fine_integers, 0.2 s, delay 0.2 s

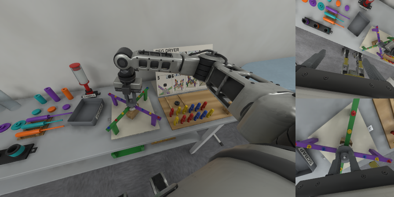R 460 -96 122, 0 1 -100, -51 -86 0, 23. L 437 230 425, 0 0 -100, 0 -100 0, 110. Base. Head -24 45. Camera 114 -33 476, 65 -29 -71, -41 -91 0
45963,-9643,12225,-30274,8224,63,2329,43722,22965,42462,-31415,0,2,11000,0,0,0,-4192,7842

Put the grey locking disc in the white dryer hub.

45981,-9646,10924,-30275,8224,51,0,43721,22965,42464,-31415,1,1,11000,7,4,-2,-4193,7839
